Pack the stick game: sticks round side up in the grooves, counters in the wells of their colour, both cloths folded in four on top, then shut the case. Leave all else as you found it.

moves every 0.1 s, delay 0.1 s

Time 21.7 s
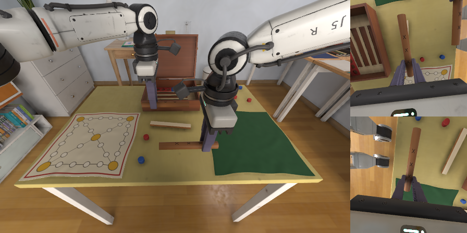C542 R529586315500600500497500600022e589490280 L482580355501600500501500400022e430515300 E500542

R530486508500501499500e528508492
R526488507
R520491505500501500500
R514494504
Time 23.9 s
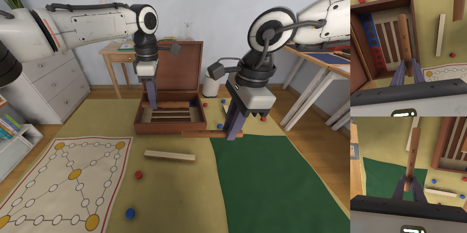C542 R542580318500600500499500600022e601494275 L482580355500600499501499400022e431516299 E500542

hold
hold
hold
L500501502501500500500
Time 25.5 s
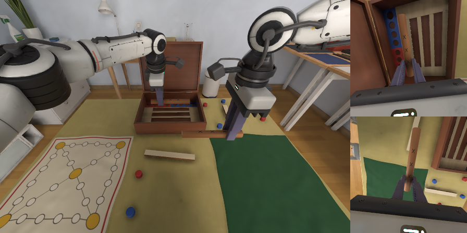C542 R542580318500600500499500600022e601494275 L485594380500598521502521402022e444527303 E500542

L500518505
L500512502
L500508501
hold
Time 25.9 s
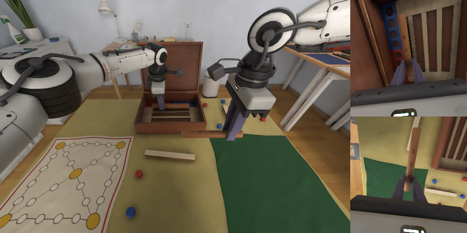C542 R542580318500600500499500600022e601494275 L486603383500597523502523403022e447532304 E500542

hold
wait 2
L500500500
L500501500
L500502500
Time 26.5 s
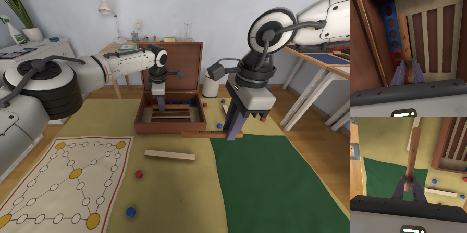C542 R542580318500600500499500600022e601494275 L486604383500597523502523403022e447532304 E500542

L500503500
L500503500
L500503500
L500503500
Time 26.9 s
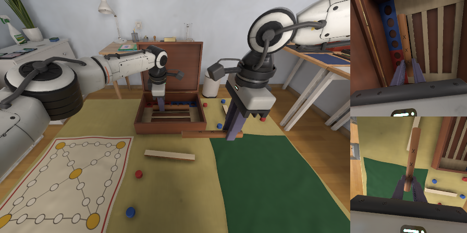C542 R542580318500600500499500600022e601494275 L486605383500597523502523403022e447533304 E500542

L500504500
L500504499
L500504499
L500500500
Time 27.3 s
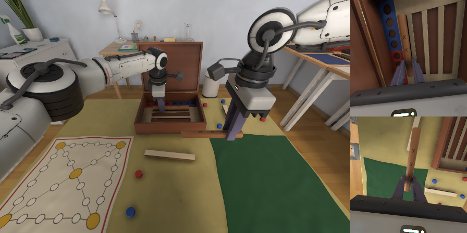C542 R542580318500600500499500600022e601494275 L486606383500597523502523403022e447534304 E500542

hold
hold
hold
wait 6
L500501498
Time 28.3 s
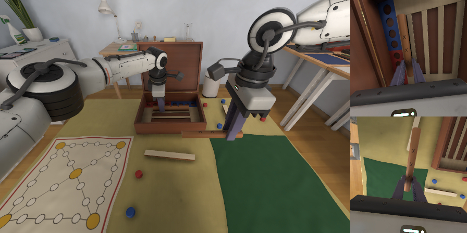C542 R542580318500600500499500600022e601494275 L486606383500597523502523403022e447534304 E500542

L500502498
hold
L500503499499500501510
L500502499499501501507
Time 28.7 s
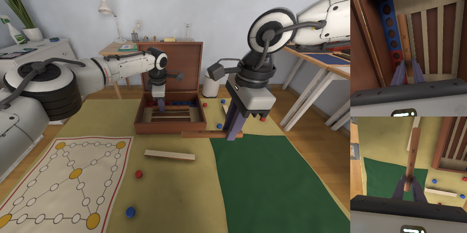C542 R542580318500600500499500600022e601494275 L486606383500597523502523403022e446533304 E500542

hold
L500503499
hold
hold
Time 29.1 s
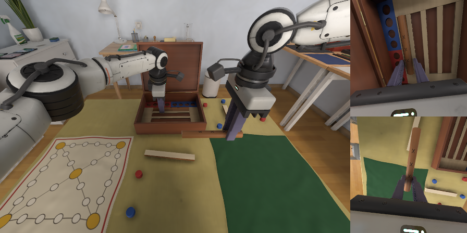C542 R542580318500600500499500600022e601494275 L486606383499597522501522403031e447533304 E500542

hold
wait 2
L500500500
L500496499
L500489498
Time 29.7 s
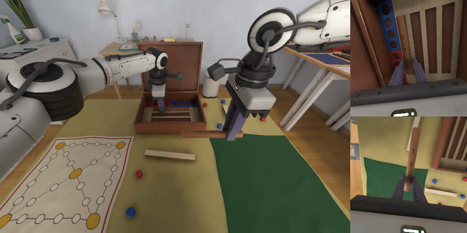C542 R542580318500600500499500600022e601494275 L486606382499598522501522402029e447533304 E500542

L500481497
L500476495
L500472492
L499469488499500500500
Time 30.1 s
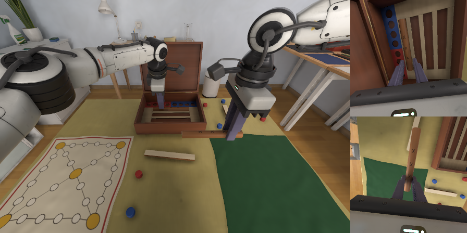C542 R542580318500600500499500600022e601494275 L486597381499598522501522403029e444529304 E500542

L497470483498501500513
R500500503 L495476475496502500500e481479495
R499500508501500500500 L494483469494503500500e478481493
R499500514502500500500 L492491466493503500500
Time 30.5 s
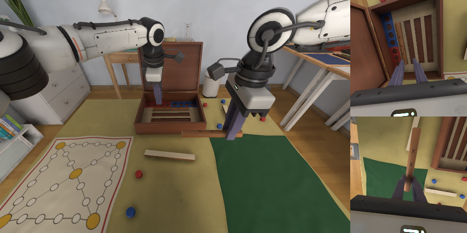C542 R542580319500600500499500600022e601494275 L484585372500598519499519402029e437521302 E500542

R498501520503500500500 L491496464492504500500
R498501526503500500500 L492498463492504500500
R498501532504500500500 L493500463493503500500
R497501536505500500500 L495502463494503500500e480494493
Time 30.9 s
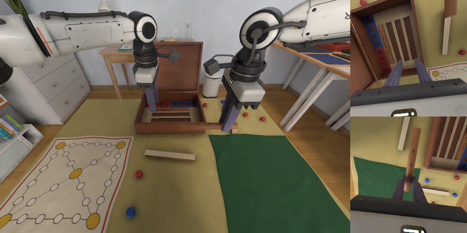C542 R541581331500600505499495600022e597496280 L480583354500600507493507401042e424516299 E500542

R496501538505500500500 L497503463495503500500e483493493
R496501539505499500500 L500506463495502500500
R495502539505499501500 L502509464496501500500
R491502538505500501500e481507514 L504511466
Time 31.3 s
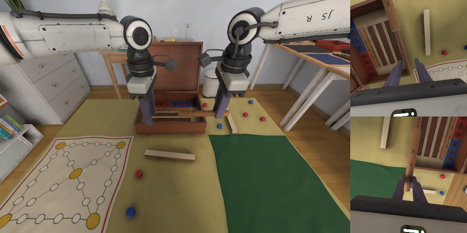C542 R540581346500599511498489599022e592498285 L480585339501600502490502401042e418514296 E500542

R486502536505500500500e476506514 L506511467
R480502531504500500500 L507512469499500500500
R475503527503500500500 L507512472
R470504522 L506510477
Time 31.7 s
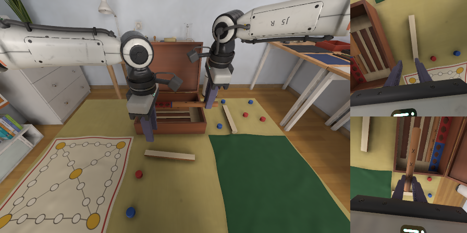C542 R533582360500599516499484599022e582503292 L483590325500600501489501401042e414515295 E500542

R466504517 L504507481e500498499
R465505514 L503505487e501497499
R466507513 L502503492
R470515512 L501502496
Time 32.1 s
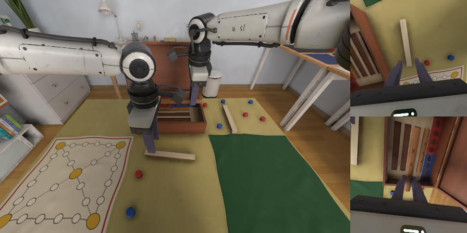C542 R518584368500599517498483599022e566508298 L484593318500600501489501401042e414514294 E500542

R476523511
R486529510
R495530508
R499527505
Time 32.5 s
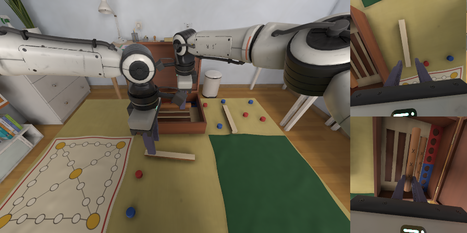C542 R510595372500599517498483599022e554518301 L484593317500600500489500401042e414514294 E500542

R500521503
R500514502
R500508502
R500504501
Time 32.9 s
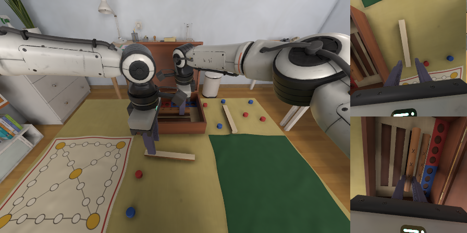C542 R510603374500599517498483599022e553524302 L484593317501600500489500401042e413514294 E500542

hold
hold
R500502499
R500504499
R500505499
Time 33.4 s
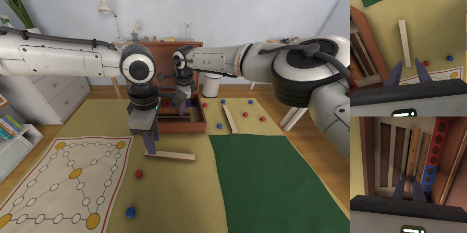C542 R509604374500599517498483598022e553524302 L484593317501600500489500401042e413514294 E500542

R500504499
R500503500
R500501500
hold
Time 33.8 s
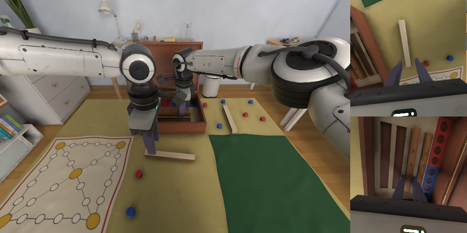C542 R509606374500599517498483599022e553525302 L484593317501600500489500401042e413514294 E500542

hold
R500500500501501500510
R500500500500501500506
R500500500500500500500
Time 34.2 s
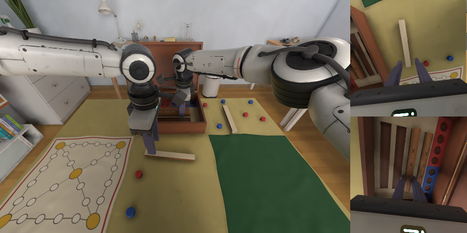C542 R509606373500598518499482598022e554525302 L484593317501600500489500401042e413514294 E500542

hold
hold
hold
hold
hold
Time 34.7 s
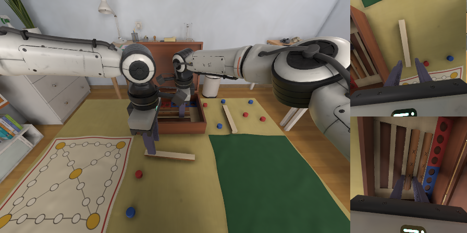C542 R509606373500598518499482598028e554525302 L484593317501600500489500401042e413514294 E500542

R500497500
R500493499
R500486498
R500481497
R500475495
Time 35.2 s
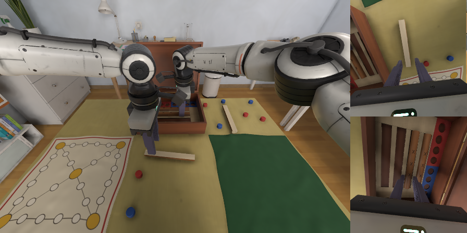C542 R509603373500598518499482598028e554523302 L484593317501600500489500401042e413514294 E500542

R500470493500500501500e506478494
R503467490500500503500
R506467486499500505517
R510471481499500508500 L502501500
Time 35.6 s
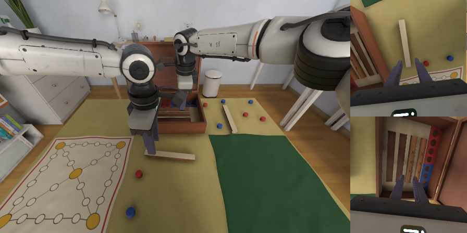C542 R510590370498598518499482598028e558514300 L484593317501600500489500401042e414514294 E500542

R513477476499500511500 L504502500
R516482473500500514500 L507504500500501501500
R517485472499500515500 L510505500
R515488473499499516500 L514507500
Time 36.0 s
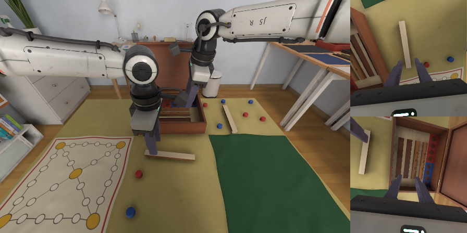C542 R515579360483597518502482598045e579505294 L486594317500600500489500401042e415514295 E500542

R512490476498499516500 L516509500
R510492479498499516500e543510481 L517511500
R508494481498498516500e539514482 L516513500
R505497483498498516500e535521485 L513516500
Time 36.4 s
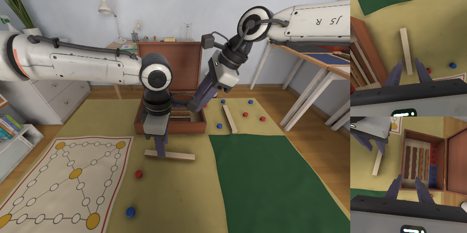C542 R521575349459590517505484599045e601507285 L493598317500600500488500401042e422516298 E500542

R504498485497498516500e530523486 L508517501500501500500
R503498486497497516500 L504516500
R503496487498497517500 L502512500
R504497486498498517500 L501509500
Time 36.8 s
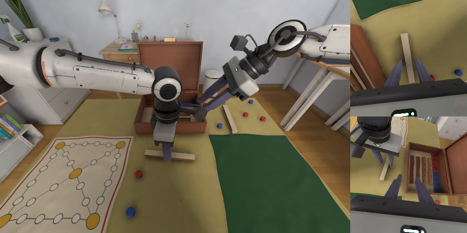C542 R523573342438578512505488599045e615516278 L497605317499600500488500401042e426520300 E500542

R504497486498498516500 L500506500
R503496486498498516500
R504496486498498516500
R505495486498498516500 L500500500
